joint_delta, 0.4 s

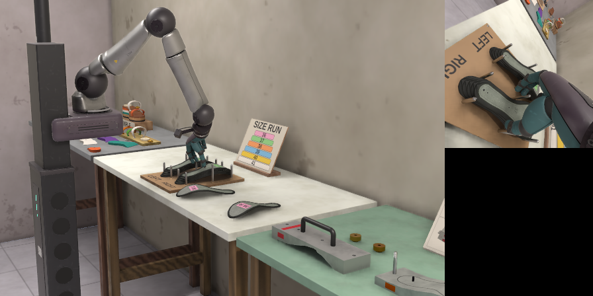R joints 53 54 18 107 -143 -43 12, 422 -128 86, 28 3 -96, 0 100 3, 58, tips 15 10 125, 24 84 126, 6 83 125, -10 40 66, -22 39 59. Torso joints 781. Base. Camera -618 -2057 601, 50 84 -21, 86 -51 0

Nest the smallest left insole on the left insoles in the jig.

R480507393395472407632499t500500500i500500500m500500500l500500500
